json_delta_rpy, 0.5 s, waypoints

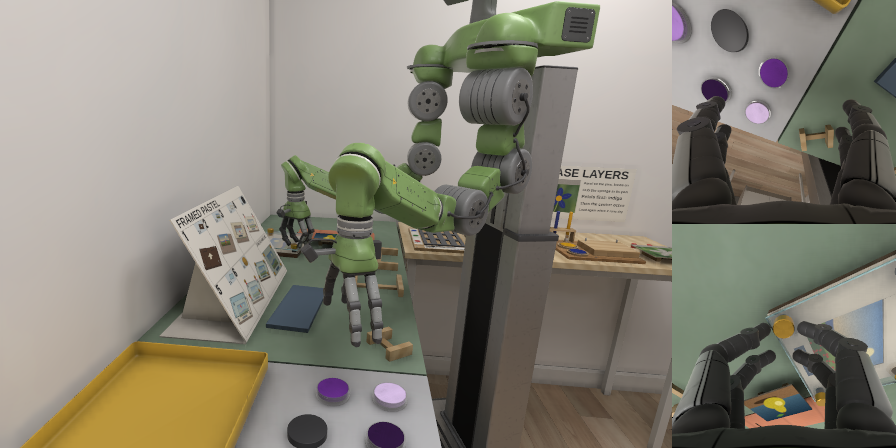R 457 -328 50, -5 -6 -100, 75 -66 0, 29, tips 18 -22 146, 18 23 147, -18 18 145, -18 -18 145. L 411 393 139, 0 0 -100, 17 -98 0, 126, tips 18 74 147, 18 -74 147, -18 -74 147, -18 74 147. Base. Camera 549 1036 478, -16 -95 -26, -99 15 4

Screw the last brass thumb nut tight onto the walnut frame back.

{"right": {"position": {"x": 17.0, "y": -3.7, "z": 0.4}, "rotation": {"roll": 0.2, "pitch": 0.2, "yaw": 61.6}, "thumb": {"thumb_x": 0.0, "thumb_y": 0.1, "thumb_z": 0.1}, "index": {"index_x": 0.0, "index_y": -0.1, "index_z": -0.7}, "middle": {"middle_x": 0.0, "middle_y": 4.0, "middle_z": 1.0}, "ring": {"ring_x": 0.0, "ring_y": -3.9, "ring_z": 0.9}}, "left": {"position": {"x": -0.1, "y": 0.0, "z": 0.1}}}
